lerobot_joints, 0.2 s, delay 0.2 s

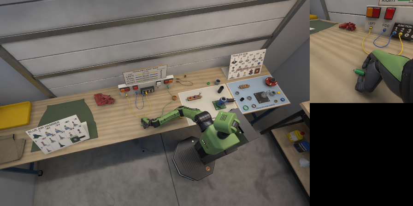R joints -3 38 99 -74 110, 480 -464 -3, 49 5 -87, 1 -100 -5, 16, tips 17 25 106, 17 69 107, 6 44 74, -10 41 66. Torso joints 670. Base. Camera 595 110 1600, -19 -42 -89, -92 40 0
{"j1.pos": -2.8, "j2.pos": 38.4, "j3.pos": 99.4, "j4.pos": -74.0, "j5.pos": 109.8, "grip.pos": 17, "thumb_x.pos": 17.2, "thumb_y.pos": 25.4, "thumb_z.pos": 106.1, "index_x.pos": 17.4, "index_y.pos": 68.8, "index_z.pos": 107.2, "middle_x.pos": 6.0, "middle_y.pos": 43.8, "middle_z.pos": 74.1, "ring_x.pos": -10.0, "ring_y.pos": 40.5, "ring_z.pos": 66.1, "t1.pos": 670.4, "forward.pos": 0.0, "left.pos": 0.0, "turn_left.pos": 0.0}

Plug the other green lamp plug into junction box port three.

{"j1.pos": -2.6, "j2.pos": 38.1, "j3.pos": 99.0, "j4.pos": -73.8, "j5.pos": 109.5, "grip.pos": 9, "thumb_x.pos": 17.2, "thumb_y.pos": 29.9, "thumb_z.pos": 106.1, "index_x.pos": 17.5, "index_y.pos": 63.5, "index_z.pos": 107.6, "middle_x.pos": 5.3, "middle_y.pos": 43.5, "middle_z.pos": 74.5, "ring_x.pos": -10.0, "ring_y.pos": 40.7, "ring_z.pos": 65.5, "t1.pos": 670.2, "forward.pos": 0.0, "left.pos": 0.0, "turn_left.pos": 0.0}
